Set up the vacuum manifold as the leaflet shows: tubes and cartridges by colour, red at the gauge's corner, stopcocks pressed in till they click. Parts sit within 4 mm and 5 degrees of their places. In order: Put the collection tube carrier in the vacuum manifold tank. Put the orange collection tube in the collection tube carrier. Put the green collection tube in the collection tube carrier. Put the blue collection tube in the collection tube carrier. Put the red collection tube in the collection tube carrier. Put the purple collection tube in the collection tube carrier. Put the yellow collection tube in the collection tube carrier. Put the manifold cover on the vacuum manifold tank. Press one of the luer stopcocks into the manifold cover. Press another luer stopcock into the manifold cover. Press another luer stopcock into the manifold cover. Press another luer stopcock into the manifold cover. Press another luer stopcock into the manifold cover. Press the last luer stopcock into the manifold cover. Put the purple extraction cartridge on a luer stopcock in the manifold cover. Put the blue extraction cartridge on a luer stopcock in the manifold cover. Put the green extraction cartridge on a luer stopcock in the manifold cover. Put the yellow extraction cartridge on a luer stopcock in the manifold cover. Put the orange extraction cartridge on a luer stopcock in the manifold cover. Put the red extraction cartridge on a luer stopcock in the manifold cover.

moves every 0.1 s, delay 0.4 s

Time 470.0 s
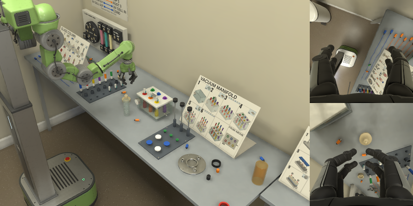C535 R454766688496599514405501469021t518482646i518519646m482518646r482482647e400723631 L244730789500600499554500584126t518574647i518426647m482426647r482574647e285691729

R459518532
R460520530499500500500
R471526521
R484531511
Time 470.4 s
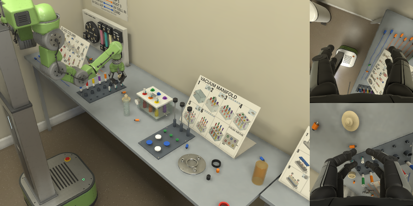C535 R436774701496599511405500468021t518482646i518519646m482518646r482481647e393727634 L244730789500600499554500584126t518574647i518426647m482426647r482574647e285691729

R494527503
R498518499
R500508498
hold
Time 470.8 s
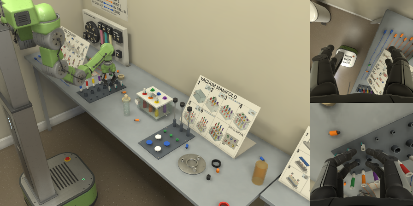C535 R424785711497600509405500468021t518482646i518519646m482518646r482481647e389730637 L244730789500600499554500584126t518574647i518426647m482426647r482574647e285691729

hold
hold
hold
hold
